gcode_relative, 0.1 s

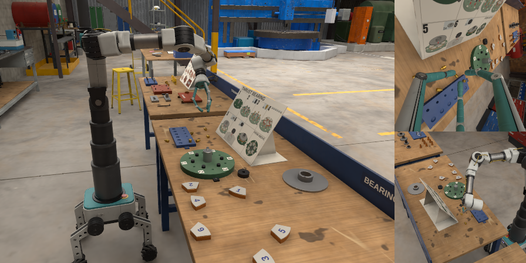R 547 -213 972, -7 -68 -73, -77 -43 48, 27, tips 0 -20 199, 17 10 199, -17 10 199. Base. Camera 66 -1620 1434, 27 89 -37, 96 -29 1

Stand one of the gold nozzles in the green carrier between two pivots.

G91 G1 X4.4 Y13.6 Z-20.4 A-1.8 B-1.5 C-1.7 S27.4
